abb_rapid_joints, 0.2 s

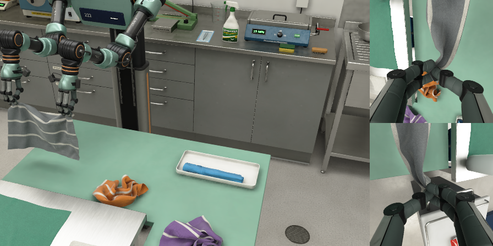R joints 45 -16 74 -12 -101 5, 674 -104 1123, 31 5 -95, 95 0 32, 0, tips 0 -6 145, 12 1 145, -12 3 147. L joints 44 -13 77 -9 -103 4, 669 132 1117, 31 -5 -95, -95 -1 -31, 0, tips 0 9 144, 12 -2 145, -12 -2 144. Torso joints 860. Base. Camera 1698 939 1884, -79 -27 -55, -32 95 1
T_ROB_R: MoveAbsJ [45.2,-16.2,74.4,-11.7,-101.3,4.9], vmax, fine, tool0;
T_ROB_R: g_MoveTo 0.0;
T_ROB_R: Set_thumb [0.0,-5.6,144.9];
T_ROB_R: Set_index [11.5,0.5,144.8];
T_ROB_R: Set_middle [-11.5,3.3,147.0];
T_ROB_L: MoveAbsJ [43.6,-13.1,77.1,-9.4,-102.6,4.0], vmax, fine, tool0;
T_ROB_L: g_MoveTo 0.0;
T_ROB_L: Set_thumb [0.0,9.1,143.8];
T_ROB_L: Set_index [11.5,-2.4,145.5];
T_ROB_L: Set_middle [-11.5,-2.3,144.4];
Set_torso [860.2];
Set_base [0.0,0.0,0.0];

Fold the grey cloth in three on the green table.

T_ROB_R: MoveAbsJ [45.3,-16.3,74.8,-11.9,-101.2,4.8], vmax, fine, tool0;
T_ROB_R: Set_thumb [0.0,19.2,129.2];
T_ROB_R: Set_index [11.5,-15.0,136.2];
T_ROB_R: Set_middle [-11.5,-18.1,135.2];
T_ROB_L: MoveAbsJ [43.7,-13.3,77.7,-10.0,-102.2,3.5], vmax, fine, tool0;
T_ROB_L: g_MoveTo 0.3;
T_ROB_L: Set_thumb [0.0,-12.3,131.8];
T_ROB_L: Set_index [11.5,15.3,136.1];
T_ROB_L: Set_middle [-11.5,11.4,137.0];
Set_base [0.1,0.0,0.0];
